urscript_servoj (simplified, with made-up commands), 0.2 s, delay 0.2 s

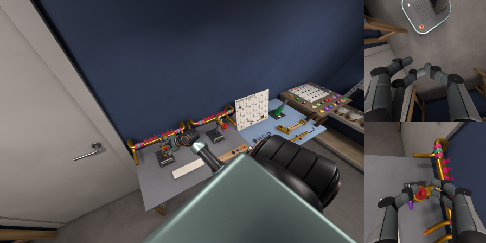R joints -10 12 118 31 -69 18, 484 -193 1057, 56 37 -74, 82 -32 47, 24, tips 0 -22 145, 12 20 147, -12 19 147. L joints -42 14 128 12 -87 -27, 192 268 943, -2 -2 -100, -81 58 0, 8, tips 0 6 144, 12 -33 146, -12 -5 145. Torso joints 932. Base. Head -38 47. Camera 112 -49 1693, 54 -42 -73, -61 -79 0
right: servoj([-0.1787, 0.2041, 2.0553, 0.5470, -1.2086, 0.3149])
right: rq_move(206)
right: set_thumb([0.000, -0.022, 0.145])
right: set_index([0.012, 0.020, 0.147])
right: set_middle([-0.012, 0.019, 0.147])
left: servoj([-0.7264, 0.2423, 2.2421, 0.2033, -1.5145, -0.4728])
left: rq_move(239)
left: set_thumb([0.000, 0.006, 0.144])
left: set_index([0.012, -0.033, 0.146])
left: set_middle([-0.012, -0.005, 0.145])
set_torso([0.932])
set_base([0.000, 0.000, 0.0000])
set_head([-0.6576, 0.8215])

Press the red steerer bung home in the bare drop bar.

right: servoj([0.1440, 0.0182, 1.8702, 0.2124, -1.8101, 0.0336])
right: rq_move(207)
right: set_thumb([0.000, -0.021, 0.145])
right: set_index([0.012, 0.019, 0.147])
right: set_middle([-0.012, 0.019, 0.146])
left: servoj([-0.7281, 0.2422, 2.2431, 0.2031, -1.5133, -0.4726])
left: rq_move(241)
left: set_thumb([0.000, 0.005, 0.144])
left: set_middle([-0.012, -0.004, 0.145])
set_base([0.000, 0.000, -0.0002])
